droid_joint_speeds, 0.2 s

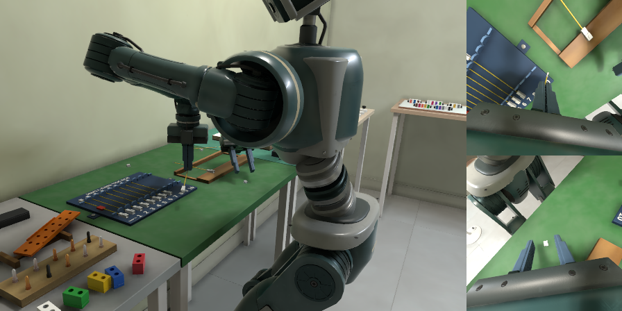R joints 61 62 -85 121 -65 74 -89, 246 -147 42, -53 49 -69, 67 74 0, 40. L joints 103 13 -111 109 97 -69 33, 355 -2 71, -1 0 -100, -87 -50 0, 1. Torso joints 349. Base. Camera -275 868 446, 46 -83 -30, -87 -49 4

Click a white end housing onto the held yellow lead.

[-0.01, -0.01, -0.01, 0.00, -0.01, -0.01, 0.01, 0.84, 0.00, 0.00, 0.00, 0.00, 0.00, 0.00, 0.00, 1.00, 0.000, 0.000, 0.000, 0.00]
